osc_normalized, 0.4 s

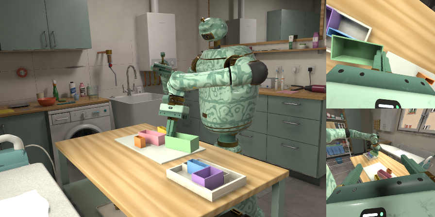R 374 -85 350, 30 95 -7, 92 -27 30, 110. L 512 461 127, 27 17 -95, 55 -83 1, 2. Base. Camera 795 1390 425, -27 -94 -19, -96 28 -5

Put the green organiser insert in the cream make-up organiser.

[0.000, 0.000, 0.000, 0.000, 0.000, 0.000, -1.00, 0.028, 0.419, -0.059, 0.016, -0.009, -0.308, 0.99, 0.000, 0.000, 0.000]
